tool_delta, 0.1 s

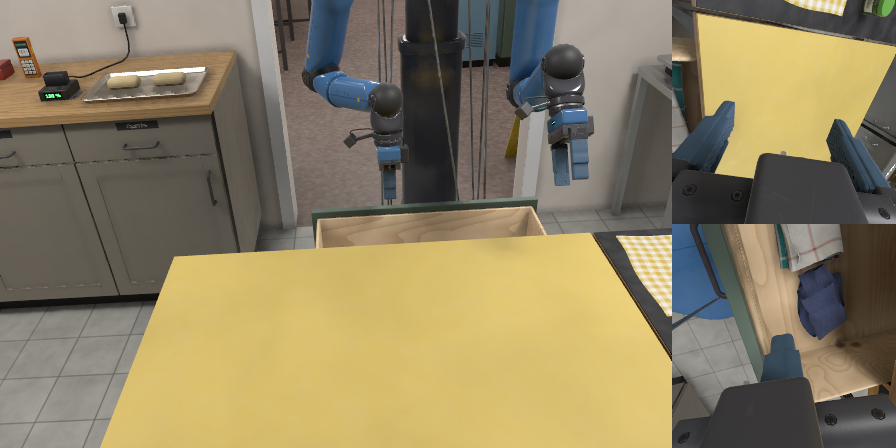R 76 720 1242, 0 99 -17, 0 -17 -99, 0. L 414 588 1035, -1 81 -58, -1 -58 -81, 94. Base. Camera 1547, -4 54 84, 100 7 0

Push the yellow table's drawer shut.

R472470499497500500500 L500500500 B500500500
